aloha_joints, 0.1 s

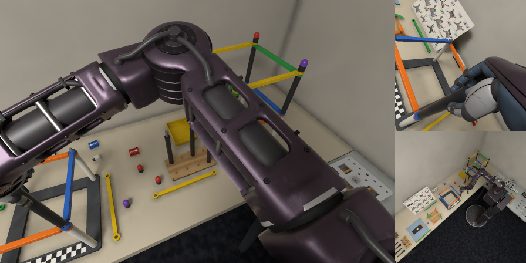R joints 105 -5 -97 103 64 -71 86, 401 213 1124, 1 2 -100, 86 51 2, 13, tips 12 25 104, 21 49 105, 5 51 105, -8 36 47, -17 33 44. Torso joints 759. Base. Head -23 47. Camera 125 -31 1480, 63 -26 -73, -39 -92 0
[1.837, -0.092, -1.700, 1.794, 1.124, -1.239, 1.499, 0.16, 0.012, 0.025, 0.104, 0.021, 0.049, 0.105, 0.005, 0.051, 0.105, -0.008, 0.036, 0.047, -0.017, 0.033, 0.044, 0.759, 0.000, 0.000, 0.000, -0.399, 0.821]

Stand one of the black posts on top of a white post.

[1.835, -0.093, -1.702, 1.794, 1.121, -1.238, 1.501, 0.00, 0.013, 0.038, 0.100, 0.019, 0.042, 0.102, 0.005, 0.044, 0.102, -0.008, 0.035, 0.047, -0.017, 0.033, 0.045, 0.759, 0.000, 0.000, 0.000, -0.399, 0.823]
